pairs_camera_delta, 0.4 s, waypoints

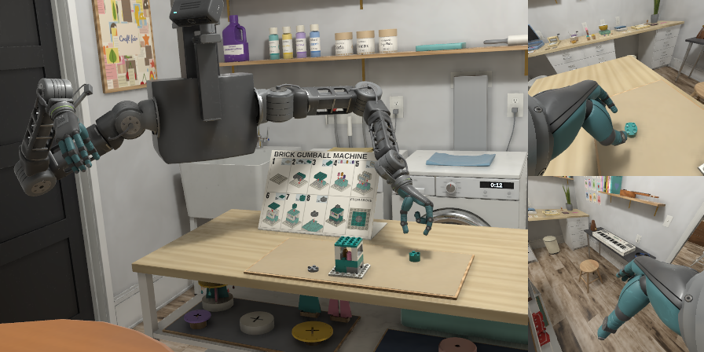R -439 -41 1512, 48 85 21, 6 21 -98, 96, tips 15 -12 123, 21 106 124, 4 106 125, -13 107 122. L 444 158 1740, -14 98 -17, -87 -4 49, 26, tips 15 -18 124, 15 -76 125, 7 -43 74, -10 -40 66. Base. Camera 645, -7 -97 -21

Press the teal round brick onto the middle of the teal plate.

R: position x=+0 y=+0 z=+0 rotation rx=+0.2 ry=+0.6 rz=+0.3 | L: position x=+1 y=+34 z=+2 rotation rx=-0.6 ry=-3.1 rz=-0.1 grip=+1 thumb thumb_x=+0 thumb_y=+0 thumb_z=+0 index index_x=+0 index_y=+0 index_z=+0 middle middle_x=+0 middle_y=+0 middle_z=+0 ring ring_x=+0 ring_y=+0 ring_z=+0 | base forward=+0 left=+0 turn_left=+0.0
